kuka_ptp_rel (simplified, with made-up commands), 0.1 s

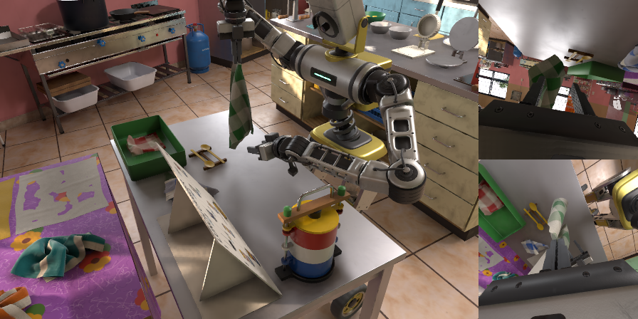R joints -39 133 81 108 132 -106 -4, 321 -187 381, 0 0 -100, -93 36 0, 2. L joints 60 48 -80 123 95 -28 -32, 347 -32 132, 4 -91 -41, 100 4 0, 51. Torso joints 427. Base. Camera 920 800 757, -43 -71 -56, -84 53 -4

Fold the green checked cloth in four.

R: PTP_REL {A1 -0.43, A2 -0.23, A3 0.55, A4 -0.04, A5 -0.20, A6 -0.38, A7 -3.71}
R: GRIP(0.0)
